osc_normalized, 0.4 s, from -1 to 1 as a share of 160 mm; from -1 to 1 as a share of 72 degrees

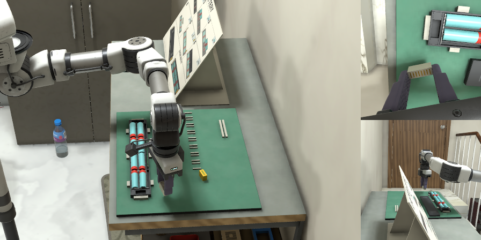R 498 -469 65, 0 0 -100, 5 100 0, 35. Camera 55 -1405 1115, 36 69 -63, 90 -44 2

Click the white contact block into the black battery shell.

[0.080, 0.453, 0.025, -0.027, 0.035, 0.223, 0.51]
